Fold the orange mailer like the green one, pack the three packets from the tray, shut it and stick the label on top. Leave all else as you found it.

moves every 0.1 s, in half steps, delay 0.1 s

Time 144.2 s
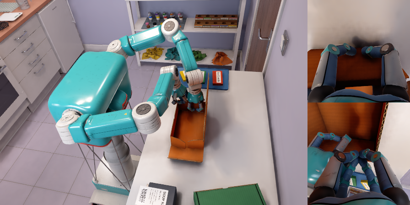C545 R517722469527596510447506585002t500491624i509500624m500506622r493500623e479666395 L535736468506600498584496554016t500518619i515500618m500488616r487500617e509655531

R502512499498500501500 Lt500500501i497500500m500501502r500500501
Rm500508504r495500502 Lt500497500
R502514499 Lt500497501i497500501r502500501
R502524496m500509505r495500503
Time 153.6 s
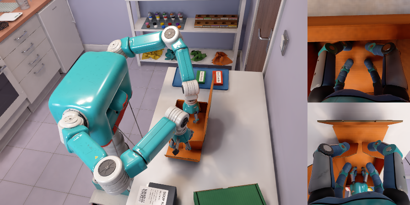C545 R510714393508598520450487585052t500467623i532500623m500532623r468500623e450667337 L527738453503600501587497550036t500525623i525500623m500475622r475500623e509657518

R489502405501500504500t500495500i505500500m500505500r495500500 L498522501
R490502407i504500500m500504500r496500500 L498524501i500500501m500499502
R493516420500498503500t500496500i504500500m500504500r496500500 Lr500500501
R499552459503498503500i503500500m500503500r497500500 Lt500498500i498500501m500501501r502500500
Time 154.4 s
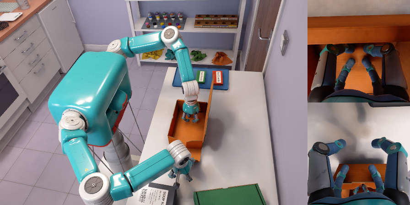C545 R509734376506597523449483584067t500460623i540500623m500540623r460500623e442676330 L528739454504600501586496550017t500516619i514500618m500486618r487500618e509657517

R510518549505502493500t500496500i504500500m500505500r496500500e516512510 Lt500503502i503500502m500497502r496500502
R509494542514502491500m500504500e505510503 L494512499t500508504i508500504m500493504r492500504
R508484535524500491500t500497500i503500500m500505500r496500500e493512495 Lt500508504i509500504m500491504r491500504
R506480529531500490500m500506500 Lt500509505i510500505m500490505r491500505
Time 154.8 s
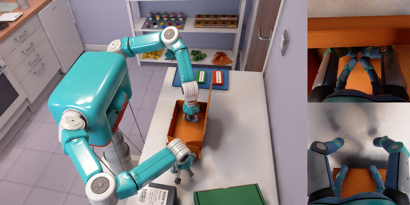C545 R511734384512594533449478583073t500456623i544500623m500541623r458500623e443678330 L527740453504600501586496550014t500515618i513500618m500487618r487500618e509658517

R507478533534498490500t500498500i503500500m500508500r495500500 Lr491500504
R509478542532498492500m500509501r494500500 Lt500508504i509500504m500491504r491500504
R510478546526500494500t500499500m500510501r494500500 Li509500504m500491504
R511478541516500494500m500507500r495500500
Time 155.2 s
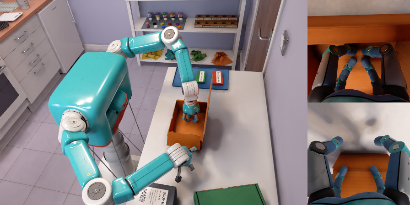C545 R513729393517583553447463576079t500454623i546500623m500546623r453500623e441682329 L527739453504600500587496550017t500516619i514500619m500486619r485500619e508657517

R508482532507500496500m500506500r499500500 Li509500504m500491504r492500504
R505490519r501500500 Lr492500504
Rr502500500 Lt500508504i509500504
Lm500491504
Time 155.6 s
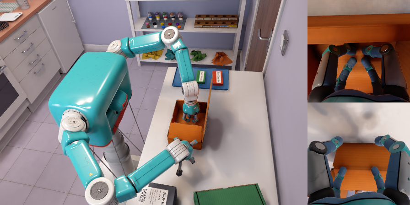C545 R514727397519581556446461575082t500454623i546500623m500549623r452500623e443683330 L527739453504600500587496550018t500517619i515500619m500485619r484500619e508657517

hold
Rm500502499 Lr492500503
Lt500507503
R503500500m500501499
hold
Rm500500501
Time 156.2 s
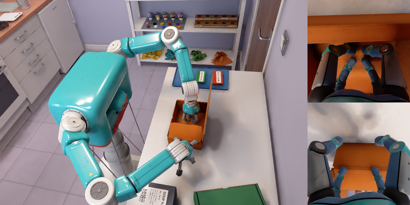C545 R514727397519581556446461575082t500454623i546500623m500549623r453500623e443683330 L527739453504600500587496550019t500517620i516500619m500484619r483500620e508657517

Rm500499501
hold
Rm500499500
R502490512m500499500 L498520504
R505480527m500499500 L498524504
R505476537500498500500 L498526504
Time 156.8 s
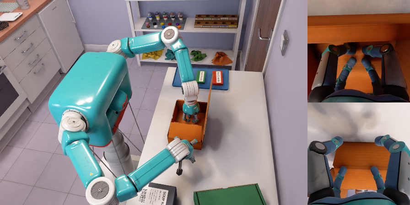C545 R514725400519581556446461575079t500454623i546500623m500546623r453500623e444682331 L527739453504600500587496550019t500517620i516500619m500484619r483500620e509657517

R506480542498498501500
R509488542496500501500
R510498544494502499500e529486522
R511510541492502499500
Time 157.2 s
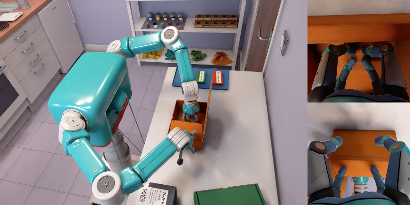C545 R516723409518582554446463575079t500454623i546500623m500546623r453500623e450680335 L527739453504600500587496550019t500517620i516500619m500484619r483500620e509657517

R511522535489502499500t500502500i498500500m500499500r502500500
R511526525483502501500t500504500i494500500m500494500r506500500
R509522514473502505500t500512499i483500498m500482498r517500498
R506516508467502507500t500521495i470500492m500468492r530500492
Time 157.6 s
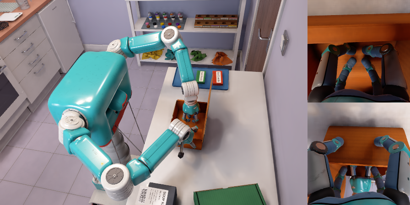C545 R517727414518587545447470579076t500456623i544500623m500545623r456500623e455679339 L527739453504600500587496550019t500517620i516500619m500484619r483500620e509657517

R507516505465502508500t500528491i462500485m500460485r538500486
R507514505468502508500t500496501i502500501m500504501r493500502 L498526504501500502500
R508510509474500506500t500492503i504500502m500515505r484500506
R508512509478500505500t500486504i510500504m500526508r475500508
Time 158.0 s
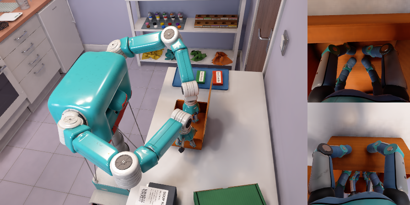C545 R518731414512597520449489585049t500466622i533500622m500528621r472500621e464673350 L527739453504600500586496550019t500517620i516500619m500484619r483500620e509657517

R506514501481502505500t500495502i504500502m500515504r493500502
R505514496483502504500t500502500i497500500m500498500r506500499
R506512495483500504500t500509498i489500497m500485497r514500497
R506510495485500504500
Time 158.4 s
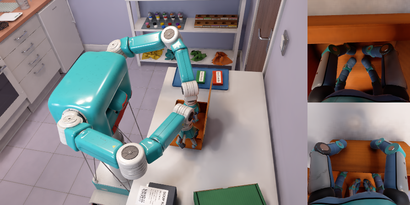C545 R519733414510599508449498586063t500463624i536500624m500539624r465500623e467673354 L527739453504600500587496550019t500517620i516500619m500484619r483500619e509657517

R505508493488500505500m500488497
R505506493491500502500t500503499i495500499r506500498
R506506492493500501500t500502499i496500499m500493498r506500498
R508508491491502502500t500503499i495500499m500492498r507500498
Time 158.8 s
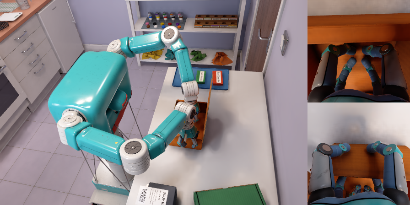C545 R519735413507600500449504586045t500471621i528500621m500528622r474500621e469672358 L527739453504600500586496550020t500517620i516500619m500484619r483500620e508657517

R507508489491502502500t500503500i494500499m500492498r508500498
R505508488t500503500i494500499m500492498r508500498
R505506488t500503499i493500498m500491497r508500498
R505506488t500503499i493500498m500491497r508500497
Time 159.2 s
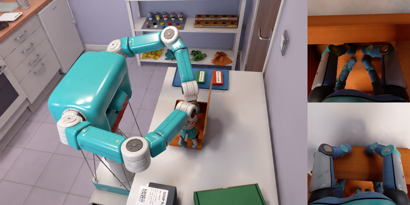C545 R520736412507600496449507586037t500474621i524500621m500524621r477500620e470672360 L527739453504600500587496550020t500517620i516500619m500484619r483500620e509657517

R504504489t500503498i493500497m500491496r509500496
R503504487t500503499i493500497m500490496r509500496
R503504487501502502500t500503499i493500497m500489496r510500496
R503502487503502500500t500503499i492500497m500489495r511500495
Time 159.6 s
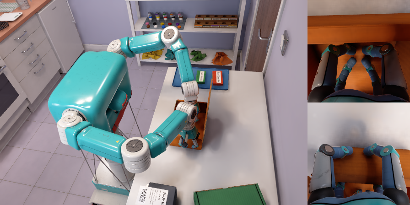C545 R520736411506600497449506586031t500478619i520500619m500522620r479500620e470673359 L527739453504600500587496550019t500517620i516500619m500484619r483500620e508657517

R501502489t500503499i492500497m500488495r512500495
R501502489t500503498i492500496m500487494r513500494
R503502487500500500500t500503499i492500496m500486494r514500494
Rt500503499i491500496m500486493r515500493
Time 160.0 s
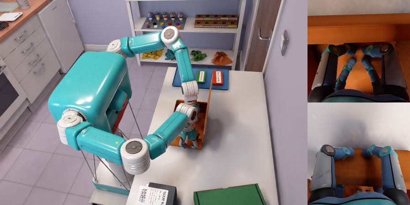C545 R520737411507600498449505586027t500481618i517500618m500521620r480500620e469673358 L527739453504600500587496550019t500517620i516500619m500484619r483500620e508657517

Rt500503499i491500496m500485492r516500492
R502500490500502500500t500503499i491500496m500484492r516500492
Rt500503499i490500495m500484492r517500491
Rt500504498i489500494m500483491r517500490
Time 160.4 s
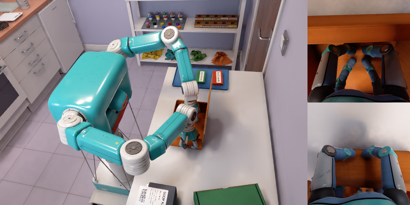C545 R520737411507600499449505586023t500483618i516500618m500519619r481500619e469673358 L527739453504600500587496550019t500517620i516500619m500484619r483500620e508657517

Ri488500494r518500490
Rt500504498i487500493m500482490r518500489
R501498492t500505497i486500492m500482489r519500488
Rt500505497i485500492m500481489r519500488
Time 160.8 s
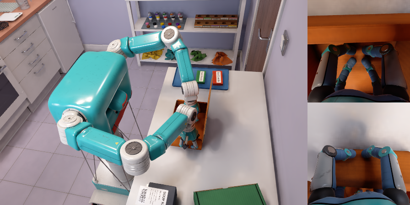C545 R520737411507600499449505586020t500484617i516500617m500517619r483500619e469673358 L527739453504600500587496550019t500517620i516500619m500484619r483500620e508657517

Rt500506497i484500491m500481488r520500487
Rt500506497i483500490m500480487r521500487
Rt500506497r521500486
Rt500507496i482500489m500479486r522500485
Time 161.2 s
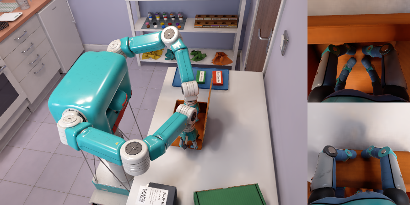C545 R520737411507600498449505586017t500485616i515500617m500515618r485500618e469673358 L527739453504600500587496550020t500517620i516500619m500484619r483500620e508657517

Ri481500488m500479485r522500484
R502496493t500508495i480500487m500478484r523500483
R502494493t500508495i480500486m500478483r523500483
Rt500509495i479500486m500477483r524500482
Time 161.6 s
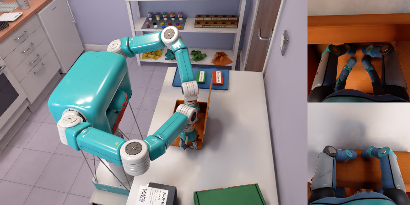C545 R520737410507600498449505586015t500486616i515500617m500514618r486500618e469673358 L527739453504600500587496550019t500517620i516500619m500484619r483500620e508657517

Ri479500485m500477482
hold
hold
R503496495i479500485 L498498504
